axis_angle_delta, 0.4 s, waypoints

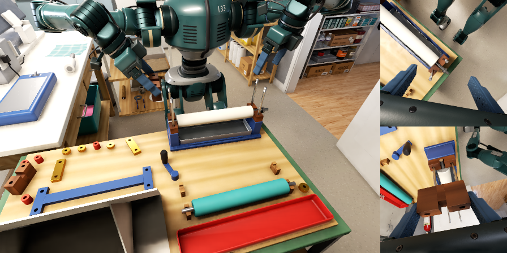R 408 -239 262, 3 57 -82, -100 4 0, 84. L 412 112 276, -23 -12 -97, -46 89 0, 94. Base. Camera 934 -265 548, -73 18 -66, 25 97 -1

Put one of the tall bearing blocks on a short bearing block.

right position: -0.8 4.2 0.5; rotation: 0.56 0.45 -0.70 0.8; gripper: 7.4
left position: 0.0 0.0 0.0
